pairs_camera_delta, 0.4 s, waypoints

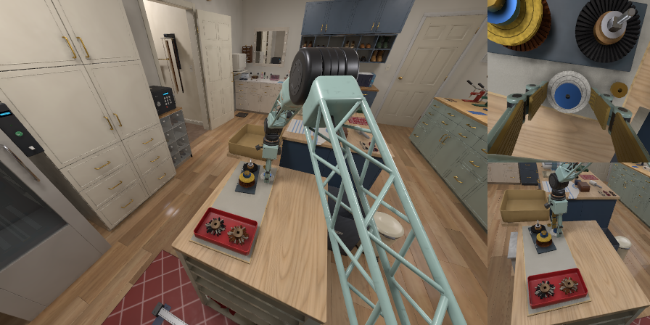R 154 80 1055, 0 81 59, 20 -58 79, 87. Camera 719, 0 -81 -59

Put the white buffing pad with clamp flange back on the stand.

position x=-7 y=-57 z=-37 rotation rx=+0.1 ry=+0.0 rz=+0.0 grip=-5
